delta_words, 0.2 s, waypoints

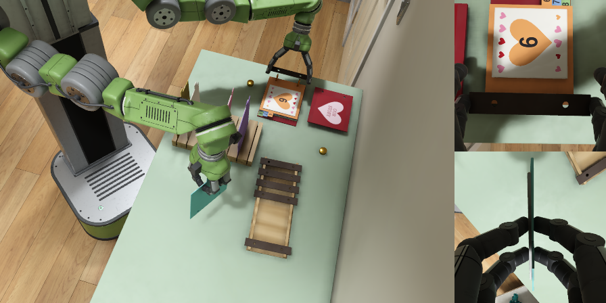R 6 947 488, -2 100 2, 70 3 -71, 0, tips 18 -6 146, 18 8 146, -18 8 146, -18 -6 146. L 282 1142 1019, -14 87 -48, -96 0 28, 126, tips 18 73 146, 18 -72 147, -18 -74 146, -18 74 146. Base. Camera 1219, 5 85 52, 100 -6 0

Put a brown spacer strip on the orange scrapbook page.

R right 0t500521488i500466478m500466476r500532479 L left 1 down 7 near 5 tipaway 0t500500500i500500500m500519505r500481505 B500500500
